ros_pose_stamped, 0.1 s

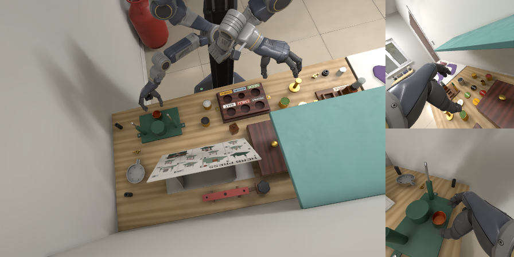R 371 -327 85, 48 13 -87, 26 -97 -1, 66, tips 15 6 124, 23 88 125, 7 87 125, -10 40 66, -21 39 59. L 362 226 346, 29 35 -89, -17 -90 -40, 86, tips 15 4 124, 24 -97 125, 6 -98 125, -10 -40 66, -22 -39 60. Base. Camera 777 54 999, -30 -17 -94, -8 98 -16
right_pose: {position: {x: 0.3712, y: -0.3274, z: 0.0853}, orientation: {x: -0.958, y: -0.127, z: -0.254, w: 0.037}}
right_gripper: {position: 0.0663}
right_thumb: {thumb_x: 0.0153, thumb_y: 0.0060, thumb_z: 0.1241}
right_index: {index_x: 0.0234, index_y: 0.0876, index_z: 0.1254}
right_middle: {middle_x: 0.0068, middle_y: 0.0870, middle_z: 0.1251}
right_ring: {ring_x: -0.0100, ring_y: 0.0404, ring_z: 0.0659}
right_little: {little_x: -0.0210, little_y: 0.0394, little_z: 0.0594}
left_pose: {position: {x: 0.3616, y: 0.2261, z: 0.3464}, orientation: {x: -0.966, y: 0.111, z: -0.127, w: 0.194}}
left_gripper: {position: 0.0864}
left_thumb: {thumb_x: 0.0151, thumb_y: 0.0040, thumb_z: 0.1240}
left_index: {index_x: 0.0238, index_y: -0.0972, index_z: 0.1254}
left_middle: {middle_x: 0.0061, middle_y: -0.0977, middle_z: 0.1252}
left_ring: {ring_x: -0.0097, ring_y: -0.0398, ring_z: 0.0656}
left_little: {little_x: -0.0216, little_y: -0.0394, little_z: 0.0596}
base: {forward: 0.0000, left: 0.0000, turn_left: 0.000}

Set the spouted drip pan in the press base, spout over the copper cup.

right_pose: {position: {x: 0.3714, y: -0.3274, z: 0.0854}, orientation: {x: -0.958, y: -0.127, z: -0.255, w: 0.036}}
right_gripper: {position: 0.0662}
right_thumb: {thumb_x: 0.0154, thumb_y: 0.0053, thumb_z: 0.1241}
right_index: {index_x: 0.0234, index_y: 0.0877, index_z: 0.1253}
right_middle: {middle_x: 0.0067, middle_y: 0.0872, middle_z: 0.1251}
right_little: {little_x: -0.0207, little_y: 0.0395, little_z: 0.0595}
left_pose: {position: {x: 0.3431, y: 0.2613, z: 0.3265}, orientation: {x: -0.965, y: 0.036, z: -0.137, w: 0.221}}
left_gripper: {position: 0.0862}
left_index: {index_x: 0.0237, index_y: -0.0971, index_z: 0.1255}
left_middle: {middle_x: 0.0061, middle_y: -0.0979, middle_z: 0.1253}
left_ring: {ring_x: -0.0097, ring_y: -0.0398, ring_z: 0.0654}
left_little: {little_x: -0.0214, little_y: -0.0394, little_z: 0.0595}
